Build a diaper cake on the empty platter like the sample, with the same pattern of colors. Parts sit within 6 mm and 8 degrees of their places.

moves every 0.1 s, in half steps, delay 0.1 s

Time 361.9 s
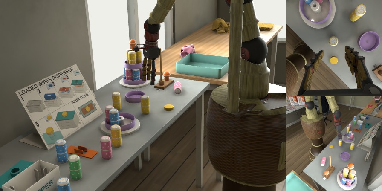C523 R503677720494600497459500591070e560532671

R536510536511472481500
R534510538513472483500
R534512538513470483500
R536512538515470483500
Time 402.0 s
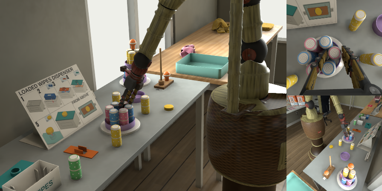C523 R468693689463589527559500581049e549546648

R524436539
R536456564502500502500
R547476587504500506540
R555492595506500508540
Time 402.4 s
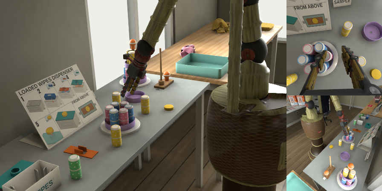C523 R474682699462588528559500581049e553535651

R553498595506500508540
R553502595506500506540
R550504597506500506540
R548506599508500508540
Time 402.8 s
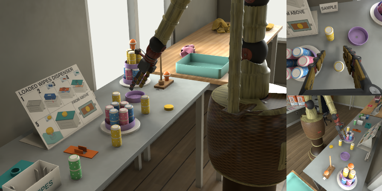C523 R486683722456584531558501581067e567542659

R546508597508500508540
R543512595508500506540
R535520592506500506540
R519528581506500506539
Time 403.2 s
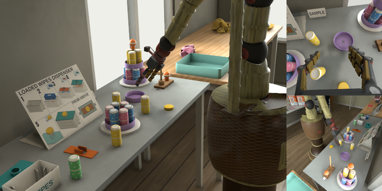C523 R494685740452581534558500582098e572549664

R506532564
R496530540
R491524522
R492512508
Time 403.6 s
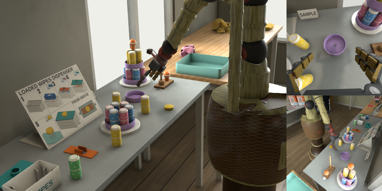C523 R494693753450579535557500582132e572561672

hold
hold
hold
hold
